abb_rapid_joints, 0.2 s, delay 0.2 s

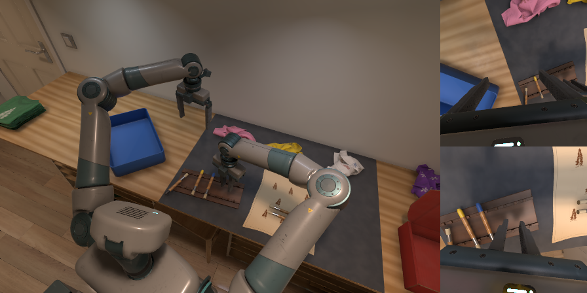R joints 120 16 -105 109 -64 77 -85, 497 -4 963, -1 -1 -100, -17 -99 1, 28. L joints 132 34 -113 82 123 -97 44, 619 242 1127, 0 0 -100, 0 -100 0, 128. Torso joints 572. Base. Camera -1 -242 1820, 59 33 -74, 52 -85 3
T_ROB_R: MoveAbsJ [119.9,16.5,-105.0,108.9,-64.0,76.5,-84.8], vmax, fine, tool0;
T_ROB_R: g_MoveTo 28.3;
T_ROB_L: MoveAbsJ [132.1,33.5,-112.9,82.3,123.3,-97.2,43.8], vmax, fine, tool0;
T_ROB_L: g_MoveTo 128.0;
Set_torso [572.5];
Set_base [0.0,0.0,0.0];

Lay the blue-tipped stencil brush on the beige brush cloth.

T_ROB_R: MoveAbsJ [117.4,9.4,-100.5,104.6,-65.0,78.7,-97.8], vmax, fine, tool0;
T_ROB_R: g_MoveTo 31.3;
